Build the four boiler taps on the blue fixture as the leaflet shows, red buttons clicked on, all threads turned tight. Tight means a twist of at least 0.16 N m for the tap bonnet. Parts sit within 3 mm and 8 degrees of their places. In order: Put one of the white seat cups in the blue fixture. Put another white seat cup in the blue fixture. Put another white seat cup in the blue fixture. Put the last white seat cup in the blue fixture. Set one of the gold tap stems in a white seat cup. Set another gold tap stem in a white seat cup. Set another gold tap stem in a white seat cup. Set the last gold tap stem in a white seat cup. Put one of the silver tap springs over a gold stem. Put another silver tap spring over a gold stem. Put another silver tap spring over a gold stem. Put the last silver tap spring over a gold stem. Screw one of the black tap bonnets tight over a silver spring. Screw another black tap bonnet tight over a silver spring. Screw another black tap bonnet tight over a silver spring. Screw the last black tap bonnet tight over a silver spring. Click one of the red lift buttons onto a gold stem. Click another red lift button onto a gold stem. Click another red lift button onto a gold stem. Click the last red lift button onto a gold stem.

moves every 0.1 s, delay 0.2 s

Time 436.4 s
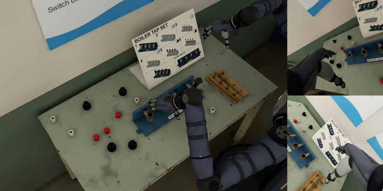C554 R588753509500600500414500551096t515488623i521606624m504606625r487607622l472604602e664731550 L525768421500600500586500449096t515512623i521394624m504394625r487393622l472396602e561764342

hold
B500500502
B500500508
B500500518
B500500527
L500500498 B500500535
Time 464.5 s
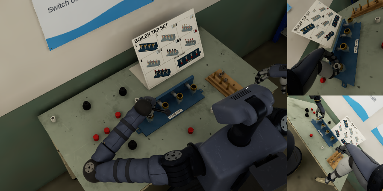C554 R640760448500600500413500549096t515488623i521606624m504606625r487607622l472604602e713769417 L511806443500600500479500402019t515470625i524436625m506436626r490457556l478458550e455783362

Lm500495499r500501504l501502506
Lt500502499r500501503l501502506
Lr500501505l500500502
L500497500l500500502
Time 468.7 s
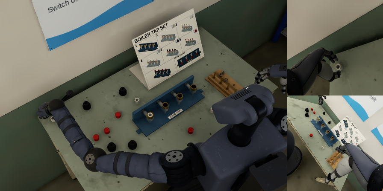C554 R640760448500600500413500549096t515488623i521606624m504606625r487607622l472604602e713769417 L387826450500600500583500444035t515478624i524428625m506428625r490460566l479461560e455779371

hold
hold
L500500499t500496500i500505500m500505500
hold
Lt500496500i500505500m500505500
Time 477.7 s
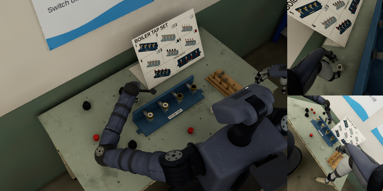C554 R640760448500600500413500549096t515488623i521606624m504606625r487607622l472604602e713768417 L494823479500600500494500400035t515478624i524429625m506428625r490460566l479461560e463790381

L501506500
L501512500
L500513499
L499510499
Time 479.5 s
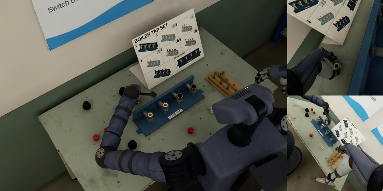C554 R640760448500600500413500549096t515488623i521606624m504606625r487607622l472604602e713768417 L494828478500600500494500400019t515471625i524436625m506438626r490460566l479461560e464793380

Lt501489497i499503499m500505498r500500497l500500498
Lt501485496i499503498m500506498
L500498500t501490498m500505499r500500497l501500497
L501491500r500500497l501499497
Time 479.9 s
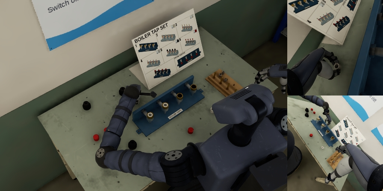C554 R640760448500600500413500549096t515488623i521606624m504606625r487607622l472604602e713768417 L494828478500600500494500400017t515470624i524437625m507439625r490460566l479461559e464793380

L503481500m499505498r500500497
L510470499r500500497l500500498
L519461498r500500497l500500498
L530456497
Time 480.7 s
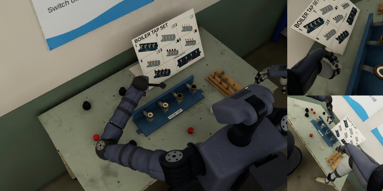C554 R640760448500600500413500549096t515488623i521606624m504606625r487607622l472604602e713768417 L506807477500600500494500400016t516469624i524437625m506439625r490460559l479460553e465786389

L559483494i499507498m500507497
L558496493r499499499
L552506494r499499499
L539513495
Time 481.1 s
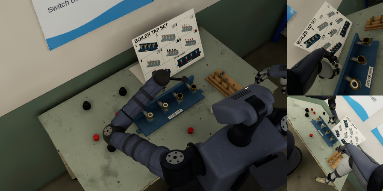C554 R640760448500600500413500549096t515488623i521606624m504606625r487607622l472604602e713768417 L530795474500600500494500400015t516469624i524437625m506439625r490459557l478458551e472782403

L525515497t499489497i499505498m500506498r500499499
L513514498t499492498i499504499m500504499
L505512499
L502508500m500505498
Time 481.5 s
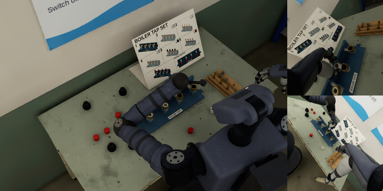C554 R640760448500600500413500549096t515488623i521606624m504606625r487607622l472604602e713768417 L548800472500600500494500400015t515469624i524437625m506439625r490458556l478458551e482786411

hold
hold
hold
hold
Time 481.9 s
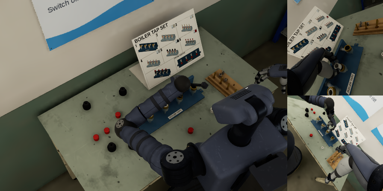C554 R640760448500600500413500549096t515488623i521606624m504606625r487607622l472604602e713768417 L549802472500600500494500400016t515469624i523437625m506439626r490457556l478458551e483787410

L499501499
L499503499
L500505500
L500505500
L500505500
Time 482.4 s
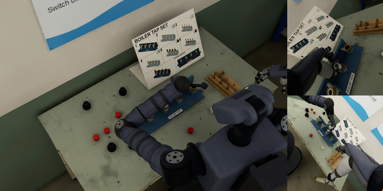C554 R640760448500600500413500549096t515488623i521606624m504606625r487607622l472604602e713769417 L548803472501600500494500400016t515469624i523437625m506439626r490457556l478458551e482787410

L500505500
L500506500
L500506499t500490497
L500503500501500500500
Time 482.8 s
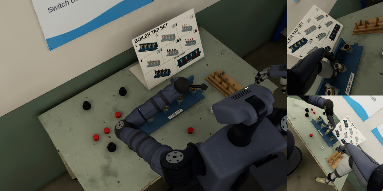C554 R640760448500600500413500549096t515488623i521606624m504606625r487607622l472604602e713768417 L548805472500600500494500400016t515469624i523437625m506439626r490457556l478458551e482788409

L500501500
hold
hold
Lt500495499i500503499m500503499
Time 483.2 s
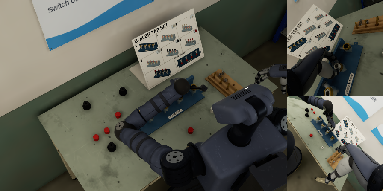C554 R640760448500600500413500549096t515488623i521606624m504606625r487607622l472604602e713769417 L548807472500600500494500400016t515469624i523437625m506439626r490457556l478458551e482789409

Lt500501500i500501500m500501500
Lt500502500i500498500m500498500
Lt500502500i500497500m500497500
Lt500503500i500495500m500495500
Lt500507500i500492500m500491500r500501502l500501501
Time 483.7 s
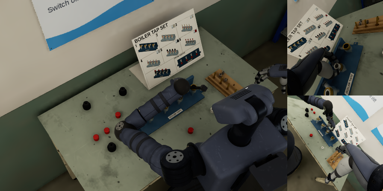C554 R640760448500600500413500549096t515488623i521606624m504606625r487607622l472604602e713768417 L548807472500600500494500400018t515471624i524437626m506438626r490457556l478458551e482789409

Lt500506500i500494500r500502506l501502505
Lr500501504l500501504
Lr500501503l501502504
Lr500501505l500501504
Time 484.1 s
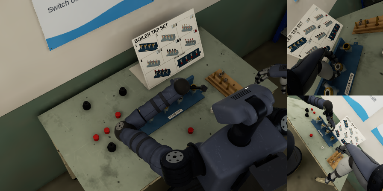C554 R640760448500600500413500549096t515488623i521606624m504606625r487607622l472604602e713768417 L548807472500600500494500400032t515477624i524429625m506430626r490459558l478459552e482789409

L500498500l501501504
L500496500r500500504
L500495500
Lr500500501l500500501
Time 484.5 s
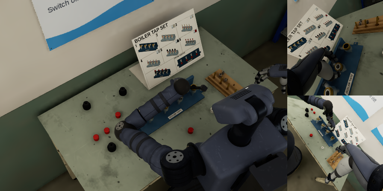C554 R640760448500600500413500549096t515488623i521606624m504606625r487607622l472604602e713768417 L548806472500600500494500400034t515478624i524429625m506428626r490460564l478461558e482789409

hold
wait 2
Ri501500500r500492501l500499501
Ri502500500m501500500r500462496l502480507
Rm502500500r502437471l505448499
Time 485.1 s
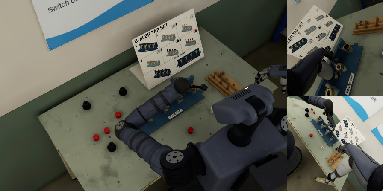C554 R640760448500600500413500549096t515488623i521606624m504606625r487607622l472604602e713768417 L548805472500600500494500400034t515478624i524429625m506428626r490460566l479461559e482789409

Ri502500500m502500500r502445450l507437472
Rr502471451l505457452
Rr501494471
Rl500500480
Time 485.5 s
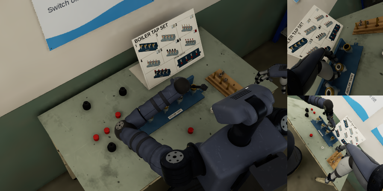C554 R640760448500600500413500549096t515488623i523606624m506606625r489545596l476554602e713769417 L548805472500600500494500400034t515478624i524429625m506428626r490460566l479461559e482789409

Rr501501497
R500496500t500508501i500489501m500492500r500501498 L499494500
R500489501500501500500t500512501i500485501m500488500 L499483500
R499486505500504500500t500512501i500486500m500488500 L500467500
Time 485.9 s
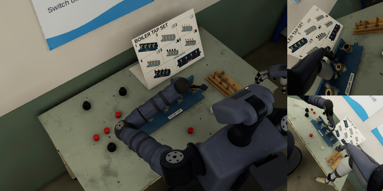C554 R640760448500600500413500549096t515488623i524605624m506606625r490540567l478539561e713769417 L549805472500600500494500400034t515478624i524429625m506428626r490460566l479461559e482789409

R499488510500509500500t500512500i500489500m500488500 L501452500
R498494517500516500500t500513500i500488500m500488500 L499441499e501459518
R497502526500524500500t500513500i500487500m500488500 L496436497499501501500e490440512
R496510535500533500500t500512500i500488500m500488500 L485440493500503501500e481440499
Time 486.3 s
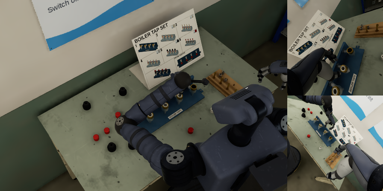C554 R639755450500600500416500555075t515501624i524589625m506593625r490540566l478539560e712765421 L548792472501600501494501400034t515478624i524429625m506428626r490460566l479461559e483782414

R495518543500540500500t500511500i500495500m500488500 L470451487500504500500e476462486
R494522547501543500500t500509500i500495500m500495500 L456467479500506499500e468486472
R493524548501544499500t500502500m500495500 L445483474499508499500
R493524546501545499500t500502500m500497500 L439494473499509500500
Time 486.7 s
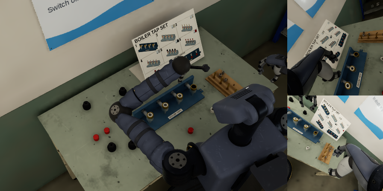C554 R638759464500600499449501586045t515516624i524575625m506577625r490540566l478539560e712760425 L542768469499600501491501400035t515478624i524428625m506428626r490460566l479461559e477760414

R492524543501545499500t500505499i500497499m500495499l501500499 L437499472499509500500
R491523535501542499500t500502500i500499500m500499500 L442499473500509500500
R491520525501537499500t500506499i500497500m500497499 L450499476500508500500
R491518519501533500500t500499500i500501500m500501500e474486533 L456499479500507500500
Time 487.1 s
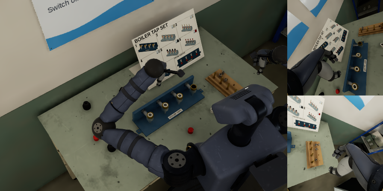C554 R636769484500600499512501599036t515521624i524571625m506572625r490540566l478539560e705751440 L517763458500600500478500402035t515478624i524428625m506428626r490460566l479461559e461763395

R490517514501530500500i500501500e476477526 L460499481499506500500
R490515509500527499500e476470521 L462499482499505500500
R490513506500526499500e476469518 L463499483500505500500
R489514504501529500500e472471518 L460499482500506500500
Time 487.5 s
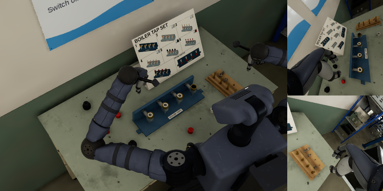C554 R632777493499600499558501582033t515523624i524571625m506571625r490540566l479539559e694744455 L498763448500600501468501405035t515478624i524428625m506428626r490460566l479461559e453766377

R484519500500536500500e462473523 L451499477499507500500
R479523495500541500500e453475525 L442499473499508500500
R474524488500544499500e452485525 L438499472500509500500
R472523481500545500500e456495522 L438500471500509500500
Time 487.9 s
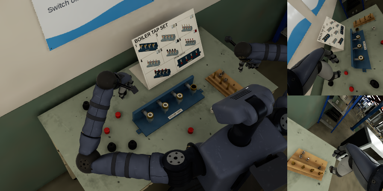C554 R626784494499600500587501548034t515522624i524571625m506572625r490540566l479539559e682732463 L480762440500600500459500409035t515478624i524428625m506428626r490460566l479461559e450766363

R470523474500545500500 L439499471500509501500
R469524469500544501500 L441498472500509501500
R468524466500544501500 L444498474499509501500
R468524464500545501500 L451499477499508501500e499488500
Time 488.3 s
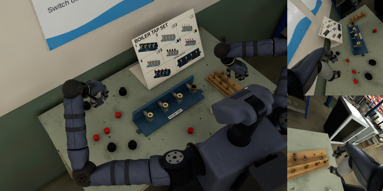C554 R615794487501600500599500485034t515522624i524571625m506572625r490540566l479539559e663728473 L453762428501600501448501415035t515478624i524428625m506428626r490460566l479461559e449764351

R468525464499544501500e486511507 L465500483499506501500e499486499
R470526467499541502500e491511505 L478499489500503501500e499489500
R476526473500533502500 L491499496e500496500
R484524481500523501500 L498499500e500499501
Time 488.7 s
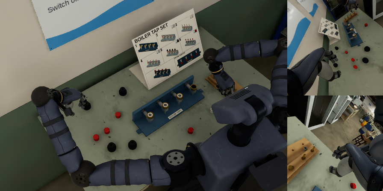C554 R601805472501600501570500428034t515522624i524571625m506572625r490540566l479539559e653733478 L432762419501600500439501421035t515478624i524428625m506428626r490460566l479461559e449760350

R491520490500513501500 Le500499500
R496515496500506502500
R499508499
hold
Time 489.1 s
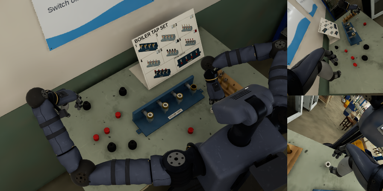C554 R593816464501600501539500408034t515522624i524571625m506572625r490540566l479539559e650738479 L430761418500600500438500422035t515478624i524428625m506428626r490460566l479461559e449759350

hold
hold
hold
R500507500
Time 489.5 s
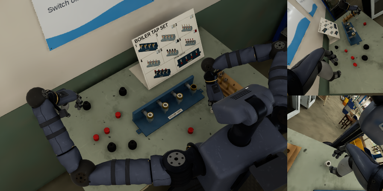C554 R593817463500600501538501408034t515522624i524571625m506572625r490540566l479539559e651738479 L430761418500600500438500422035t515478624i524428625m506428626r490460566l479461559e449759350

R500514500499500500500
R500519500
R500520501 L500500500
R500518500
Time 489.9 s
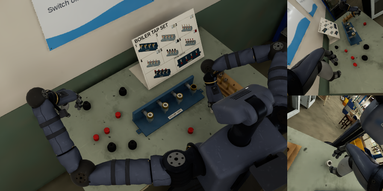C554 R593821463500600500538500408034t515522624i524571625m506572625r490540566l479539559e650740480 L430761418500600500438500422035t515478624i524428625m506428626r490460566l479461559e449759350

R500515500
R500509500
R500503500
hold
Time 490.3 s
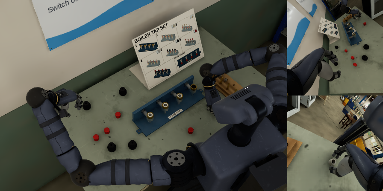C554 R593828464500600500538500408034t515522624i524571625m506572625r490540566l479539559e648744481 L430761418500600500438500422035t515478624i524428625m506428626r490460566l479461559e449759350

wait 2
Rt500503500i500497500m500497500
Rt500504500i500496500m500496500
Ri500496500
Rt500503500i500496500m500496500
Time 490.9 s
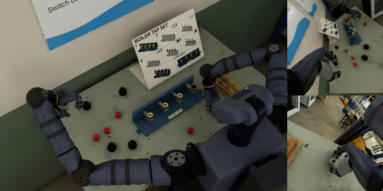C554 R593829464500600500538500408032t515524624i524570625m506571625r490540566l479539559e648745481 L430761418500600500438500422035t515478624i524428625m506428626r490460566l479461559e449759350

Rt500503500i500496500m500496500
Ri500496500m500496500
Rt500503500i500496500m500496500
Rt500503500i500496500m500496500
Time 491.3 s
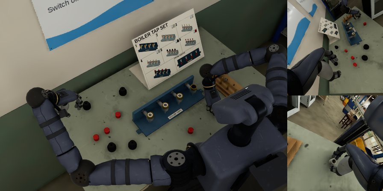C554 R593828464500600500538500408023t515527624i524565625m506566625r490540566l479539559e648745481 L430761418500600500438500422035t515478624i524428625m506428626r490460566l479461559e449759350

Ri500496500m500496500
Rt500498500m500498500
Rt500504499i499498499m500499499
Rt501511497i499497498m500497498r500500497l500501498
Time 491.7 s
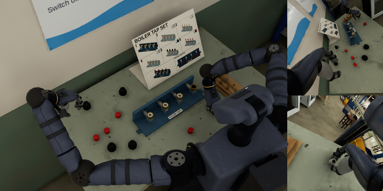C554 R593828464500600500538500408018t515529624i524561626m506562625r490540566l479539559e648745481 L430761418500600500438500422035t515478624i524428625m506428626r490460566l479461559e449759350

R500499500t501516496i499496498m500496498l501500497
R499491500t501514496i499495498m500495498r500500497l501500497
R498481502t501512497i499493498m500494498r500500497l501500497
R491471508500503500500
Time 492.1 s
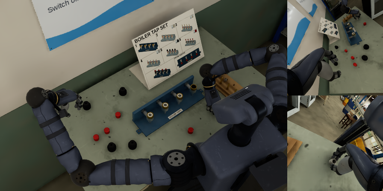C554 R593828464500600500538500408016t515531624i524561625m506562625r490540563l479539557e648744481 L430761418500600500438500422035t515478624i524428625m506428626r490460566l479461559e449759350

R483464515500507500500r500500497l500500498
R472461524500511500500r500501497l500500498
R464462532500514500500
R461465534500515500500r500501497l500501498e472486500
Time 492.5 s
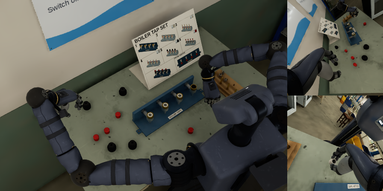C554 R587815468500600500532500405016t515531624i524561625m506562625r490540560l479539554e648740480 L430761417500600500438500422035t515478624i524428625m506428626r490460566l479461559e449759350

R463470531500515500500
R471481525501512500500
R480492518501508500500r500501499l500501499
R489503511500505500500
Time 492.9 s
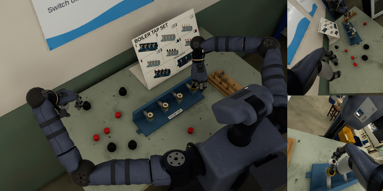C554 R572801482500600499511499401016t515531624i524561625m506562625r490541557l479540552e637735480 L430761418500600500438500422035t515478624i524428625m506428626r490460566l479461559e449759350

R495509505
R498508502r499501499l500501499
R500503500501500501500
hold
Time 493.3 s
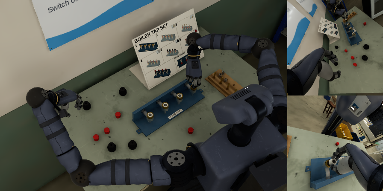C554 R567802486500600499505499400016t515531624i524561625m506562625r490542556l478541551e631736481 L430761418500600500438500422035t515478624i524428625m506428626r490460566l479461559e449759350

hold
R500500500
hold
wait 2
R500501500
